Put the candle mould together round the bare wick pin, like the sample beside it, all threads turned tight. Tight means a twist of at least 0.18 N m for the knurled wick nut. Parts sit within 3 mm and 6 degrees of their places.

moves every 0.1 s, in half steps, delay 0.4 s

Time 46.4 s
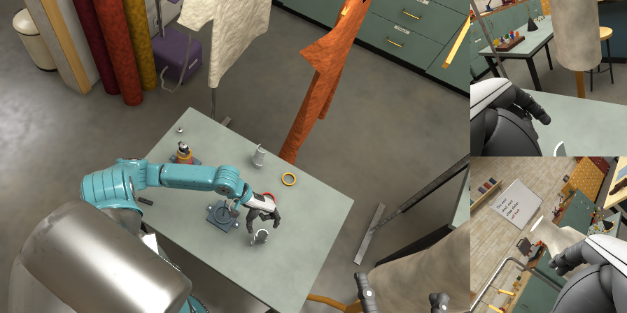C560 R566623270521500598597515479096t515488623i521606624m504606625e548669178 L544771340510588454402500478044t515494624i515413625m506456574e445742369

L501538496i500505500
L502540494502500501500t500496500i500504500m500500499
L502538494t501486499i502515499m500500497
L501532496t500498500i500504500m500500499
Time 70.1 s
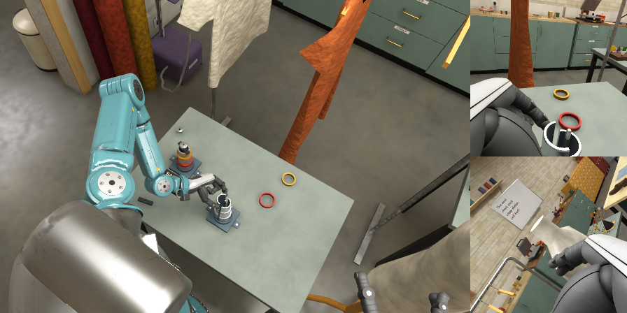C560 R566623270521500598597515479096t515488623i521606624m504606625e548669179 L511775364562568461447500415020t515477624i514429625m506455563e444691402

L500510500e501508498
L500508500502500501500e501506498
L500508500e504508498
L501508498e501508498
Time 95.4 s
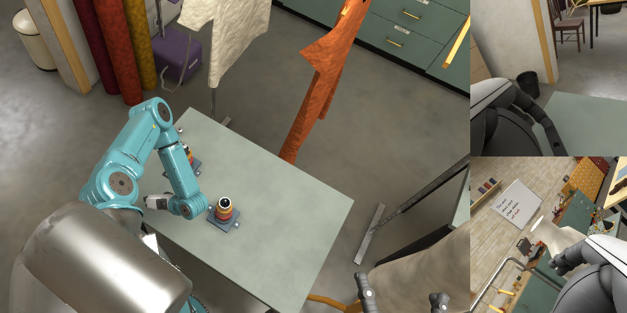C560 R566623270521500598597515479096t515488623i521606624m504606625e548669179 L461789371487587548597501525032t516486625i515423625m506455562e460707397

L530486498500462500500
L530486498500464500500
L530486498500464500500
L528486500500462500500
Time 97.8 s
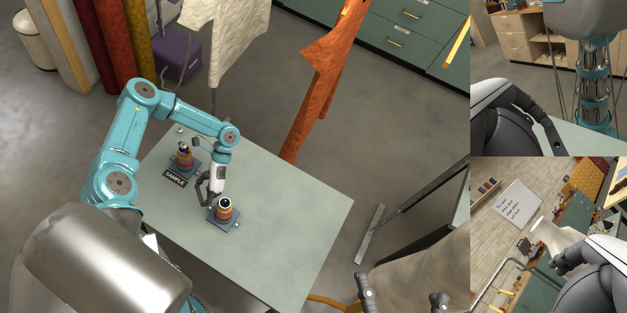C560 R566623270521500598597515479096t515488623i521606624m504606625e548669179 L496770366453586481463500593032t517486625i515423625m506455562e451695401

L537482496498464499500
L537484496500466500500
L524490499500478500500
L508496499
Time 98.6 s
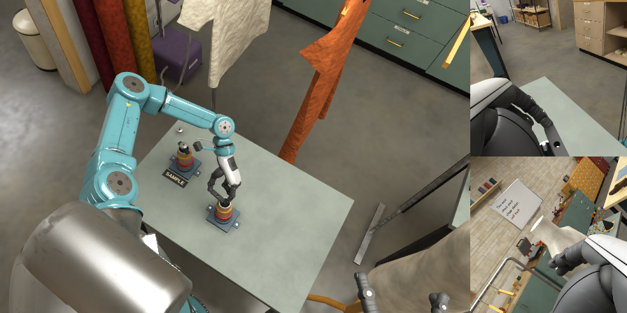C560 R566623270521500598597515479096t515488623i521606624m504606625e548669179 L509764364466586462426500567032t517486625i515423625m506455562e446692402

L531506497500474500500
L511524499501482498500
L501522498500490500500
L500508500t499485498
hold
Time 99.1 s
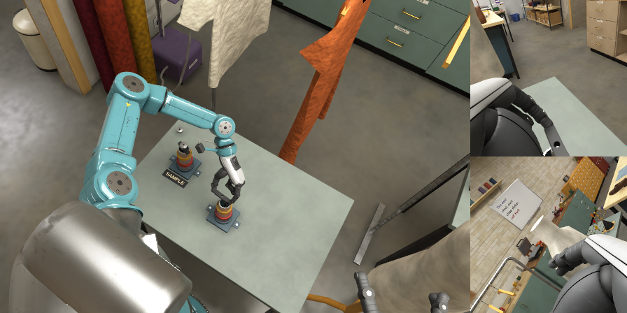C560 R566623270521500598597515479096t515488623i521606624m504606625e548669179 L514763363471586459418500557032t517486625i515423625m506455562e446692402

hold
hold
L500500500500502500500
L500502500
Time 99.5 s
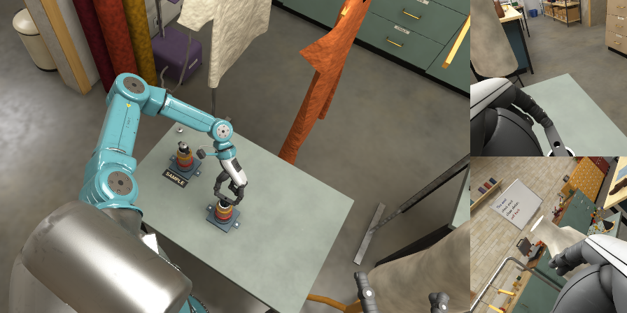C560 R566623270521500598597515479096t515488623i521606624m504606625e548669179 L515766363474586457415500552032t517486625i515423625m506455562e446693402

L501504498502502501500
L501506498502502501500
L500508500
L500510500
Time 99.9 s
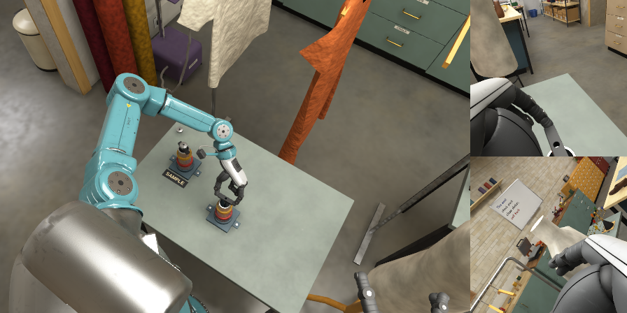C560 R566623270521500598597515479096t515488623i521606624m504606625e548669179 L515767363473586457415500553032t516486625i515423625m506455562e447693402

L500510500t501485498
L500510500
L500510500
L500510500e507498501
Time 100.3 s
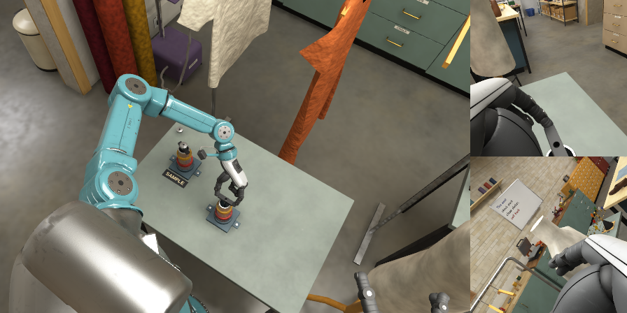C560 R566623270521500598597515479096t515488623i521606624m504606625e548669179 L515768363473586458416499554032t516486625i515423625m506455562e448694402

L500510500
L502510501
L500512500
L500510500
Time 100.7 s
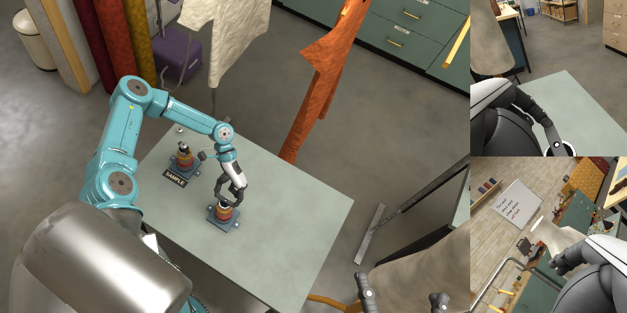C560 R566623270521500598597515479096t515488623i521606624m504606625e548669179 L515770363472586458416499554032t516486625i515423625m506455562e449694401

L500506500
hold
hold
Lt501492499i500508499
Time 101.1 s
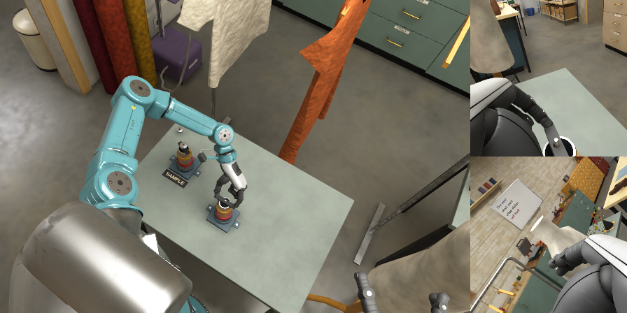C560 R566623270521500598597515479096t515488623i521606624m504606625e548669179 L515773363473586458416499554032t516486625i515423625m506455562e450695401

Lt499500500i500501500
Lt500501500i500499500
L500498500t500501500i500498500
L502484501t500502500i500498500
L502468504t500502500i500497500
L502464504t499508500i500491500m500501504
L502468504i500490500m500501506
L502480501
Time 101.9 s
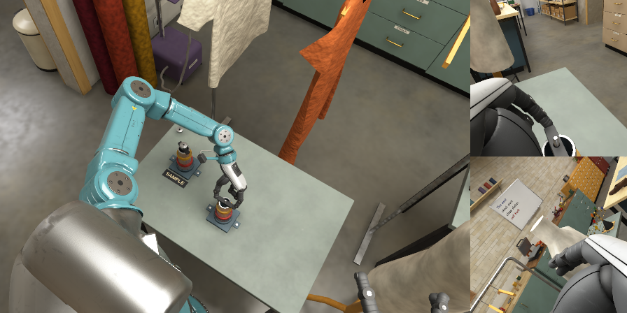C560 R566623270521500598597515479096t515488623i521606624m504606625e548669179 L515773363472586458416499554035t516488625i515421625m506455562e449694401

Lm500500506
Lm500500506
hold
Lm500500503
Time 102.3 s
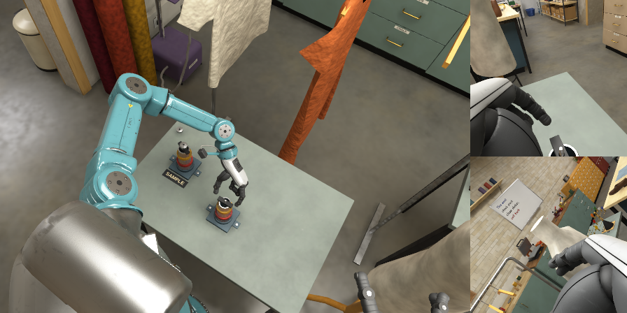C560 R566623270521500598597515479096t515488623i521606624m504606625e548669179 L516766364473587458416499554046t516495625i515412625m506456567e447692402

hold
Le494514498
Le488522496
Le491522495
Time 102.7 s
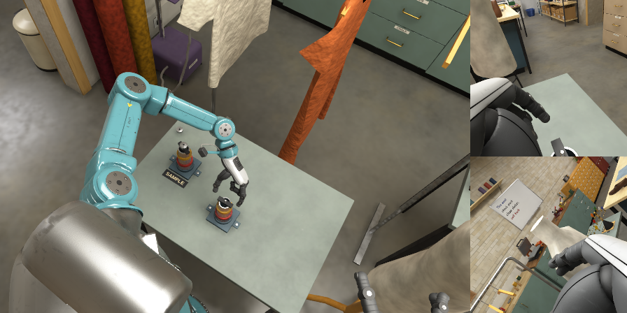C560 R566623270521500598597515479096t515488623i521606624m504606625e548669179 L516765363473586458416499554048t515497625i515410625m506456573e447692402

Le491520495
Le489522494
Le491524492
Le491526492
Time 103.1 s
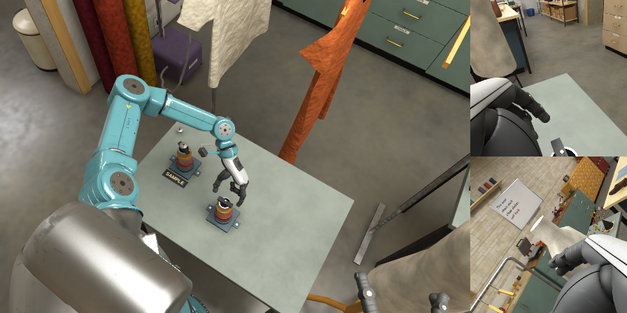C560 R566623270521500598597515479096t515488623i521606624m504606625e548669179 L516765364473586458416499554048t515497625i515410625m506456574e446695401

Le492530491
Le489534488
Le491538485
Le491544482
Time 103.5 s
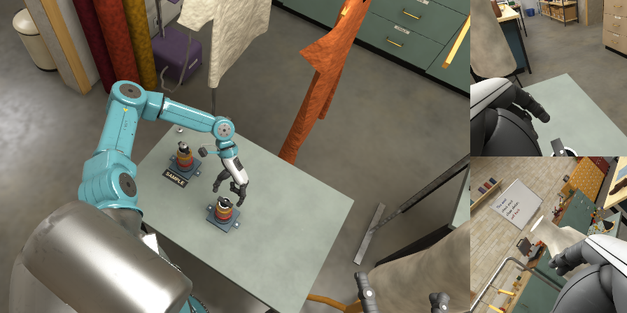C560 R566623270521500598597515479096t515488623i521606624m504606625e548669179 L516765363472586458416499554048t515497625i515410625m506456574e444700400

Le492548478
Le493552474
Le497556469
Le500560464
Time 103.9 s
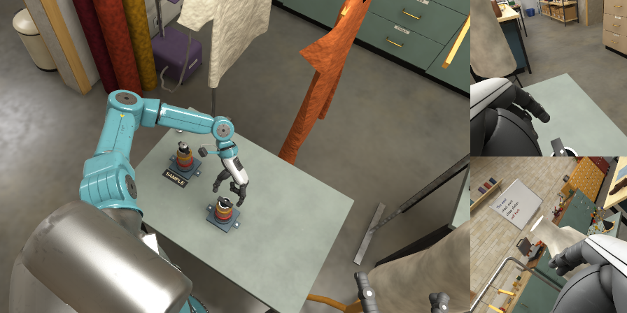C560 R566623270521500598597515479096t515488623i521606624m504606625e548669179 L516765363472586458416499554048t515497625i515410625m506456574e441709397

Le504558463
hold
hold
Le503504497
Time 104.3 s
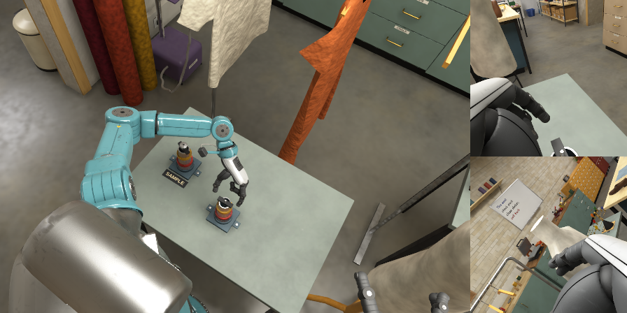C560 R566623270521500598597515479096t515488623i521606624m504606625e548669179 L516765364473586458416499554048t515497625i515410625m506456574e440721390

Lt500501500i501499500m500500502
Lt500505500i503494501m499498516
Lt500510500i506488500m498485537
Lt500513499i506488499m499453547
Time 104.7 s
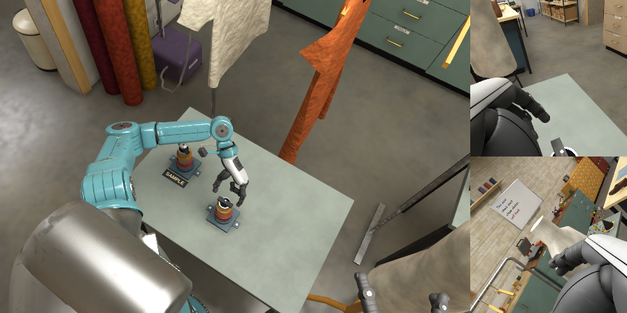C560 R566623270521500598597515479096t515488623i521606624m504606625e548669179 L516765364473586458416499554048t515497625i515410625m506456574e440725387

Lt500511498i506491498m501441534
Lm502456515
Lm502476501
Lm501491500
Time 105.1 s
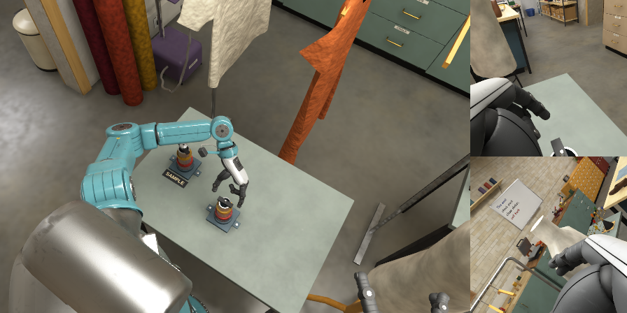C560 R566623270521500598597515479096t515488623i521606624m504606625e548669179 L516765363472586458416499554063t515504625i519401626m505451601e440725387

Lm500495500
L499498502t500493501i500506501m500503500
L493484512500498500500t500487502i500512502m500510500
L485470529501494498500t500484501i500516501m500511500
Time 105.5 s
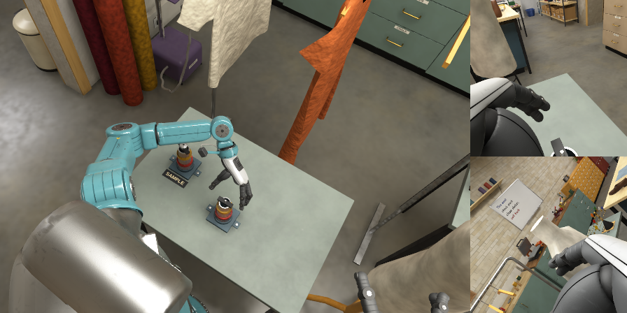C560 R566623270521500598597515479096t515488623i521606624m504606625e548669178 L516765363472586458416499554096t515512623i524395624m507397625e440725387

L469464555504490498500t500486500i500513500m500512500
L457464576505486497500t500489500i500510500m500512500
L450472588509480495500i500505500m500512500
L448482594511476496500t500493500i500505500m500510500
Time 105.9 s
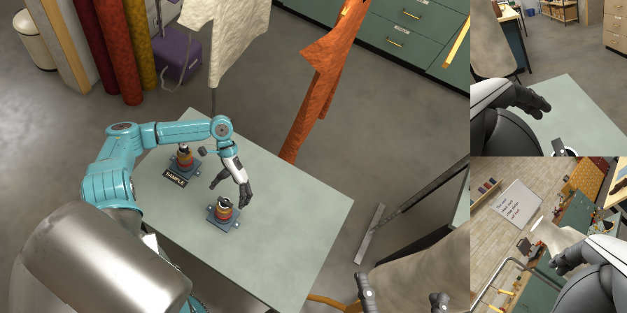C560 R566623270521500598597515479096t515488623i521606624m504606625e548669178 L515763365473587458415499553087t515504624i524403626m507401625e438723388

L446488596511474496500i500505500m500505500
L446492596514470496500t500499500i500500499m500501500
L446496596515468497500t500496500i500502500m500502499
L446500596517468498500t500499500i500502500m500502500
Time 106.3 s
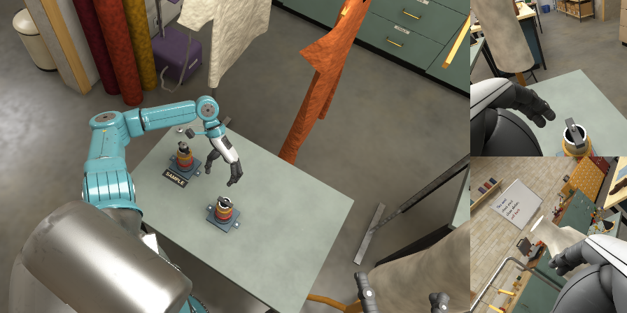C560 R566623270521500598597515479096t515488623i521606624m504606625e548669178 L506756382482590460409500541061t515491624i524415626m507415626e426716390

L448502594517466498500t500496500m500503500
L449504592518466499500t500501500m500501500
L449508592517466501500t500501500
L447514591516466503500m500499500
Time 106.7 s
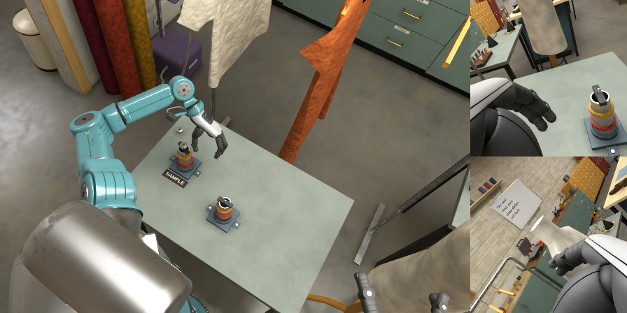C560 R566623270521500598597515479096t515488623i521606624m504606625e548669178 L496755403493594466402500520053t515487624i524418625m506419625e417716386

L450520591517464504500
L450526591517466504500
L453538588517468504500
L458552581515468504500
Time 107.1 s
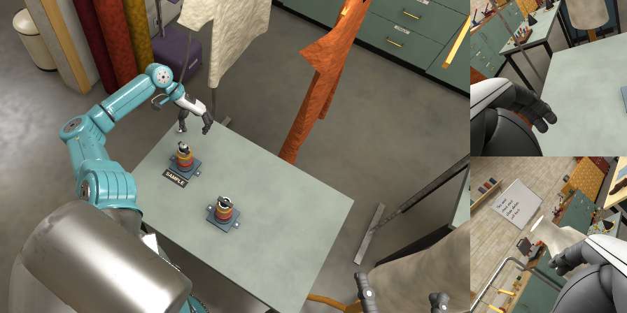C560 R566623270521500598597515479096t515488623i521606624m504606625e548669178 L485756424502597477400500495051t515486624i524420625m506421625e414716383

L470576560513472506500
L481596536513474506500e509526489
L493606515511478506500
L499604502509482505500
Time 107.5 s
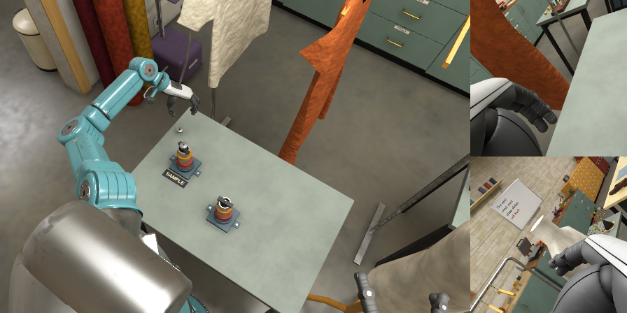C560 R566623270521500598597515479096t515488623i521606624m504606625e548669178 L475762444504599489405500470051t515487624i524420625m506420625e414717383

L503586497506488502500
L503562497504494501500
L503532500
L501512498
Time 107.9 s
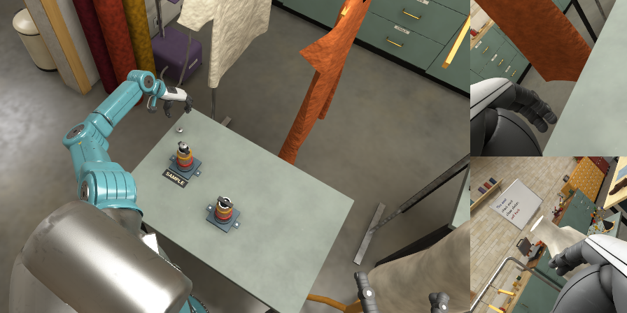C560 R566623270521500598597515479096t515488623i521606624m504606625e548669179 L471782451501600497411500453051t515487624i524420625m506420625e417724380

hold
hold
L500516500499498502500t500498500i500502500m500502500
L500532500i500501500m500501500
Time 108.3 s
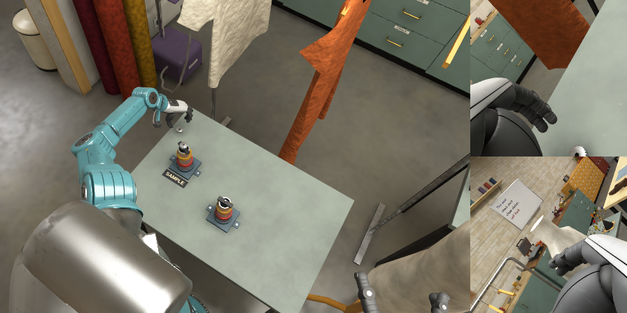C560 R566623270521500598597515479096t515488623i521606624m504606625e548669179 L471793451500600500414501450051t515487624i524420625m506420625e420727379

L500538500t500493500i500503500m500503500
L498538499t500496500i500504500m500504500
L498538499t500495500i500503500m500503500
L500534500t500499500
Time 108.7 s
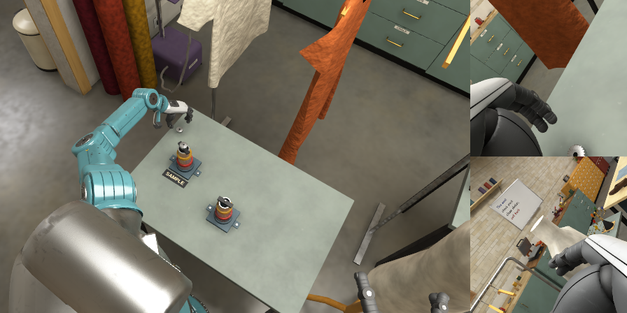C560 R566623270521500598597515479096t515488623i521606624m504606625e548669179 L471796451500600500414500449050t515486624i524421625m506421625e422728379

L500520500t500496500i500502500m500502500
L500506500t500501500i500501500m500501500
hold
hold
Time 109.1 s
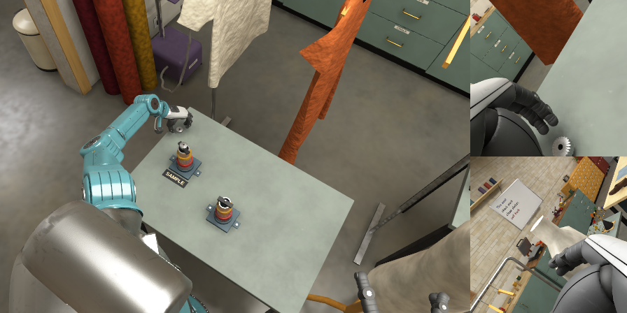C560 R566623270521500598597515479096t515488623i521606624m504606625e548669179 L471804451500600499414500449041t515481624i524424625m506424625e427731379

Lt500497500i500503500m500503500
Lt500491500i500508500m500508500
Lt500488500i500512500m500512500
L500500500502500501500t500497500i500501500m500501500
Lt501489497i499506498m500505498
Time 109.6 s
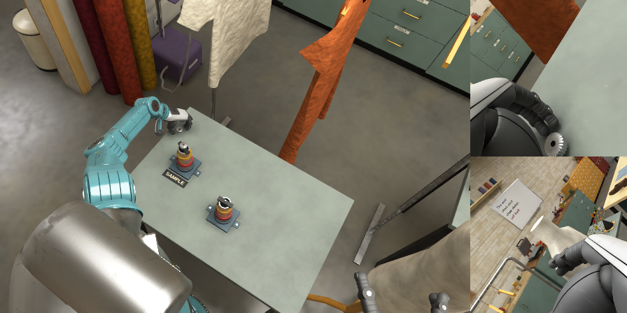C560 R566623270521500598597515479096t515488623i521606624m504606625e548669179 L471805451500600500414500449041t515481624i524425625m506425625e427731379

Lt502479493i499510497m499510496
L500498500t503472490i498515496m499515495
L500494500t502476491
L500476500498500499500t502476491
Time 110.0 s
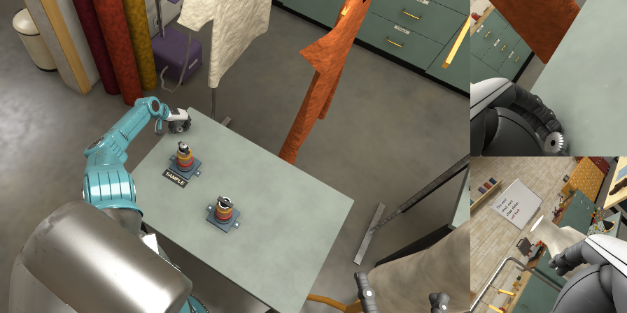C560 R566623270521500598597515479096t515488623i521606624m504606625e548669179 L471805451499600500414500449024t515473625i524433625m506433625e427731378

L501454498498502499500i498513496
L503428497500504500500
L505410491500506500500
L509402482498510499500
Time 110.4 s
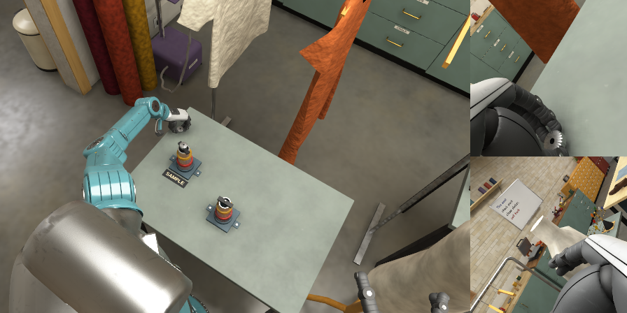C560 R566623270521500598597515479096t515488623i521606624m504606625e548669179 L471804451499600500414499449017t516468623i523436625m506436625e426730378

L514402473498512499500
L521406461500514500500
L526414449500514500500
L533424437498514499500
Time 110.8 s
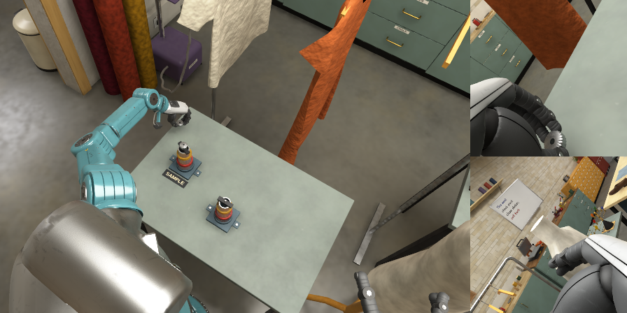C560 R566623270521500598597515479096t515488623i521606624m504606625e548669179 L472788449500600500412500452017t516468624i523436625m506436625e416725378

L538436428498516499500
L541452420500518500500
L545464415499518502500
L547474409497518500500
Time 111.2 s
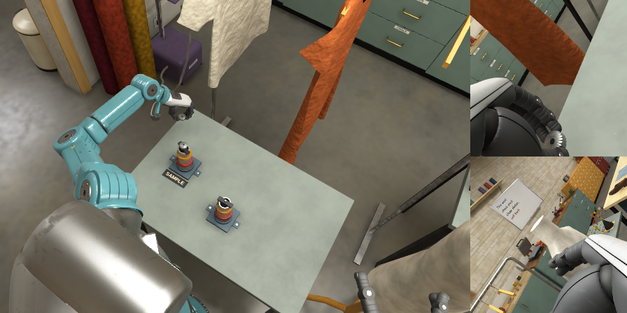C560 R566623270521500598597515479096t515488623i521606624m504606625e548669179 L476768440500600500408500461017t516468624i523436625m506436625e408720377

L548484408498518499500
L548494408498518499500t501476491e498500499
L548500408498518499500
L548504408498518499500
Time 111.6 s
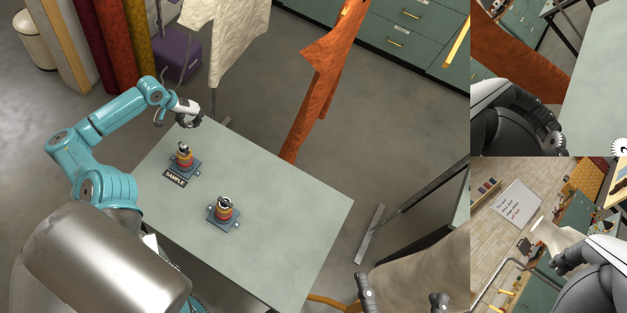C560 R566623270521500598597515479096t515488623i521606624m504606625e548669179 L485758422499600500404499473017t516468624i523436625m506436625e405719375

L548504408498516499500
L548504405500516500500
L549504406500516500500t501477491i499512496m500511495
L548506408498514499500
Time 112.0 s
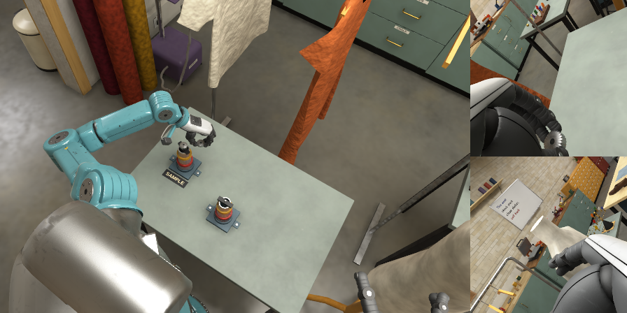C560 R566623270521500598597515479096t515488623i521606624m504606625e548669179 L495757402499600500401499486017t515468624i523437625m506436625e406720375

L547508409498512499500
L546512411498510499500
L541516420498508499500
L526526449500506500500t503478492i498511497
